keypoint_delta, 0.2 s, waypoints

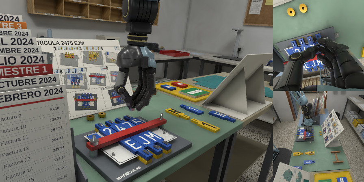R 10 229 649, 2 100 2, 90 -3 43, 0, tips 0 -11 176, 30 6 177, 0 10 179, -30 5 177. Base. Camera 335, 3 29 96, 100 -9 0

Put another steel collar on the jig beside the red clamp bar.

R551492500503501498503500498t500505498i500500500m500495498r500500500
